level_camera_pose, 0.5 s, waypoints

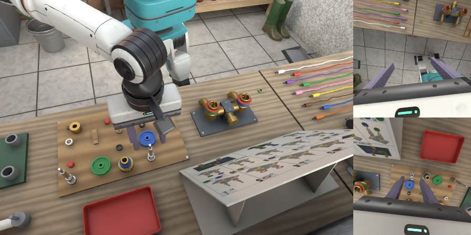R -41 457 237, 0 100 0, -95 0 -31, 55. L 321 250 745, 0 100 0, -82 0 -57, 128. Base. Camera 1429, 5 83 56, 100 -6 0
R490614309500600500405500469055 L580563436500600500418500443128 B500500500

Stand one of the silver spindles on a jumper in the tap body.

R490630309500600500405500469055
